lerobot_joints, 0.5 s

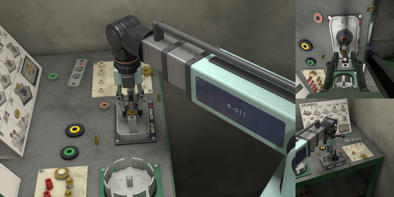R joints 15 88 60 59 0 -87 38, 611 -147 92, 0 0 -100, -79 -61 0, 35. Torso joints 715. Base. Camera -43 654 934, 47 -63 -62, -83 -56 -5
{"j1.pos": 14.7, "j2.pos": 87.5, "j3.pos": 60.4, "j4.pos": 59.1, "j5.pos": 0.0, "j6.pos": -87.4, "j7.pos": 38.0, "grip.pos": 36, "t1.pos": 715.0, "forward.pos": 0.0, "left.pos": 0.0, "turn_left.pos": 0.0}

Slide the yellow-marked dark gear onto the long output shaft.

{"j1.pos": 8.9, "j2.pos": 90.8, "j3.pos": 89.0, "j4.pos": 87.8, "j5.pos": 0.0, "j6.pos": -90.6, "j7.pos": 43.8, "grip.pos": 66, "t1.pos": 715.0, "forward.pos": 0.1, "left.pos": -0.1, "turn_left.pos": 0.0}
